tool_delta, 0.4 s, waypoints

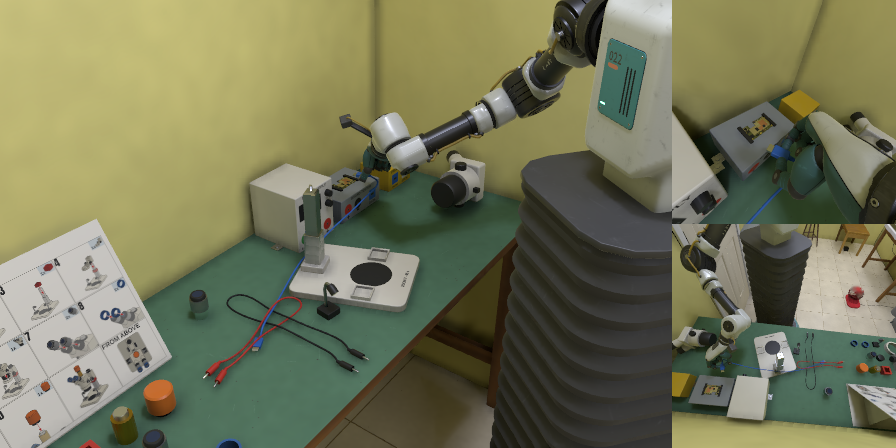R 42 725 1450, -35 93 12, 24 -4 97, 5, tips 18 31 108, 18 57 110, 6 45 63, -10 43 56, -22 42 51. Base. Camera 1570, -2 51 86, 100 4 0

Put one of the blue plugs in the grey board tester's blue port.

R434552551485499533495t502520487i506476483m500499500r500500500l501499501 B500500500
